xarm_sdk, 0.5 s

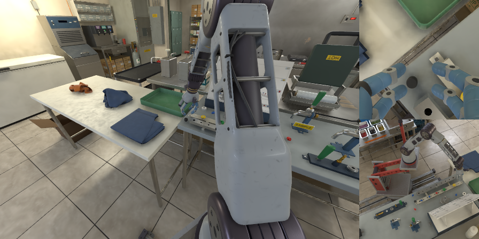R 850 -250 945, 22 1 -98, -15 -99 -5, 36, tips 18 -26 147, 18 26 147, -18 27 147, -18 -27 146. Base. Head -31 37. Camera 289 145 1389, 69 -41 -60, -52 -86 0
arm.set_servo_cartesian([850.5, -250.3, 944.8, -177.2, -12.2, -9.2])
arm.set_gripper_position(245)
arm.move_thumb(18.4, -26.0, 146.7)
arm.move_index(18.4, 26.3, 146.6)
arm.move_middle(-18.4, 26.7, 146.8)
arm.move_ring(-18.4, -26.6, 146.4)
base.move(0.0, 0.0, 0.0)
head.move(-31.0, 36.9)

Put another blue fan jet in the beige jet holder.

arm.set_servo_cartesian([835.8, -315.0, 962.1, -168.5, -32.5, -44.4])
arm.set_gripper_position(175)
arm.move_thumb(18.4, -20.2, 146.2)
arm.move_index(18.4, 19.7, 146.1)
arm.move_middle(-18.4, 19.5, 146.3)
arm.move_ring(-18.4, -20.4, 146.0)
base.move(0.2, 0.1, 0.0)
